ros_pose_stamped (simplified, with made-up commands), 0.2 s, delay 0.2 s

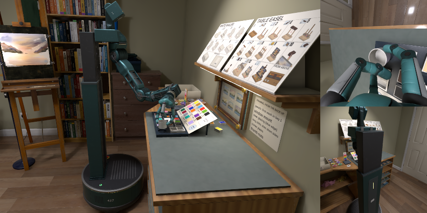R 346 -486 913, -31 -54 -78, 40 67 -62, 49, tips 0 30 107, 30 17 154, -30 17 153. Base. Camera 195 -1528 1361, 12 94 -32, 99 -12 3
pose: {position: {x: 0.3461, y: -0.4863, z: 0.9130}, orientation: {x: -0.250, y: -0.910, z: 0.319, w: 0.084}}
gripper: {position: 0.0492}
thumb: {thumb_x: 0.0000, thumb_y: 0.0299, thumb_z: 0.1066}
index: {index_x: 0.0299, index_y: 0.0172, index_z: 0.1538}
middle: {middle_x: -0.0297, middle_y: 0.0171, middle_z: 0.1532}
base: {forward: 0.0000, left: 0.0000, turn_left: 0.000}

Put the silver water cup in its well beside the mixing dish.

pose: {position: {x: 0.3461, y: -0.4851, z: 0.8963}, orientation: {x: -0.252, y: -0.909, z: 0.319, w: 0.090}}
gripper: {position: 0.0342}
thumb: {thumb_x: 0.0000, thumb_y: 0.0298, thumb_z: 0.1066}
index: {index_x: 0.0192, index_y: 0.0114, index_z: 0.1506}
middle: {middle_x: -0.0203, middle_y: 0.0115, middle_z: 0.1504}
base: {forward: 0.0001, left: 0.0000, turn_left: 0.000}
